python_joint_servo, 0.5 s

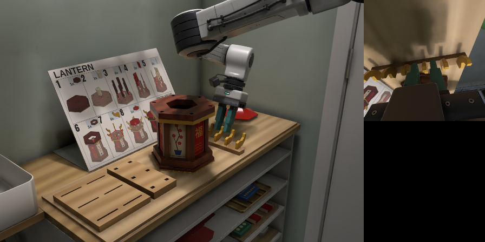R joints -23 70 109 89 -63 -94 16, 723 -119 58, 0 38 -93, -100 -1 0, 23. Torso joints 523. Base. Camera 91 784 527, 62 -69 -38, -75 -66 -1
arm.servo_j([-0.393, 1.219, 1.894, 1.551, -1.100, -1.634, 0.271])
arm.gripper.move(0.023)
torso.move(0.523)
base.move(0.000, 0.000, 0.000)

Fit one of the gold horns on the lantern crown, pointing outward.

arm.servo_j([-0.400, 1.203, 1.908, 1.534, -1.082, -1.616, 0.282])
arm.gripper.move(0.000)
